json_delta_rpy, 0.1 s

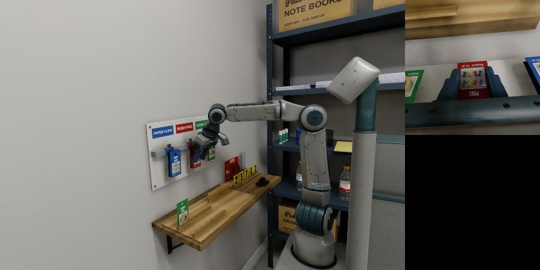R 506 122 219, 48 -3 -88, 6 100 0, 41. Camera -53 885 470, 57 -81 -15, -82 -57 -5

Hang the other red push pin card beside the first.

{"arm": {"grip": 0.49}}
